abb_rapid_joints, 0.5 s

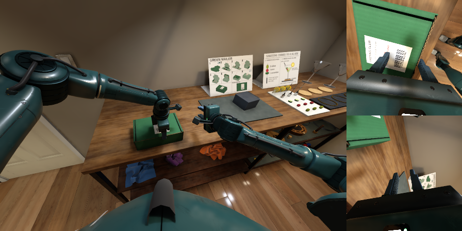R joints 41 52 -59 123 2 -57 -23, 541 -170 168, 91 17 -37, 37 6 93, 30. L joints 103 6 -126 82 100 -58 -8, 512 23 80, 15 3 -99, -97 -19 -16, 76. Torso joints 496. Base. Camera 112 -6 531, 75 -5 -66, -7 -100 0
T_ROB_R: MoveAbsJ [41.2,51.5,-59.3,122.6,2.1,-57.0,-23.4], vmax, fine, tool0;
T_ROB_R: g_MoveTo 30.3;
T_ROB_L: MoveAbsJ [103.3,6.5,-125.6,81.7,100.5,-57.7,-8.5], vmax, fine, tool0;
T_ROB_L: g_MoveTo 76.4;
Set_torso [495.8];
Set_base [0.0,0.0,0.0];

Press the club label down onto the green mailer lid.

T_ROB_R: MoveAbsJ [41.4,51.6,-59.3,122.6,2.5,-57.1,-23.5], vmax, fine, tool0;
T_ROB_L: MoveAbsJ [105.0,6.4,-127.0,89.9,91.7,-55.6,2.8], vmax, fine, tool0;
T_ROB_L: g_MoveTo 44.4;
Set_torso [494.4];
Set_base [0.1,0.0,0.0];
